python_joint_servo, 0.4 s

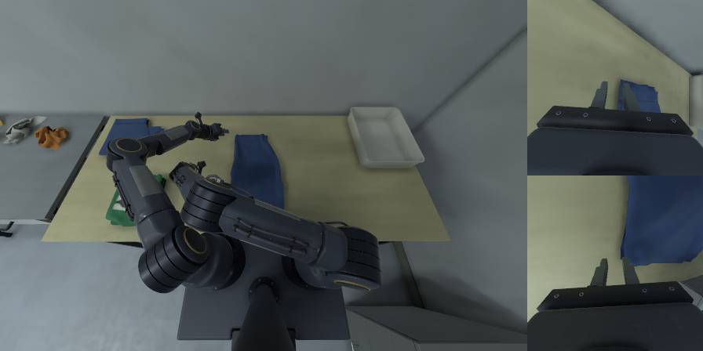R joints -74 92 -32 62 18 65 49, 329 212 64, 0 -31 -95, 5 -95 31, 26. L joints 35 77 36 61 -16 22 -15, 708 218 60, 55 -48 -68, 0 -82 58, 27. Torso joints 579. Base. Head 0 62. Camera 38 3 814, 47 0 -88, 0 -100 0
right.servo_j([-1.299, 1.608, -0.551, 1.079, 0.312, 1.141, 0.851])
right.gripper.move(0.026)
left.servo_j([0.605, 1.340, 0.623, 1.065, -0.277, 0.384, -0.259])
left.gripper.move(0.027)
torso.move(0.579)
base.move(0.000, 0.000, 0.000)
head.move(-0.001, 1.080)

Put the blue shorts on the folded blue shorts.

right.servo_j([-1.270, 1.472, -0.527, 1.292, 0.279, 0.985, 0.648])
right.gripper.move(0.034)
left.servo_j([0.591, 1.286, 0.622, 1.075, -0.381, 0.468, -0.264])
left.gripper.move(0.031)
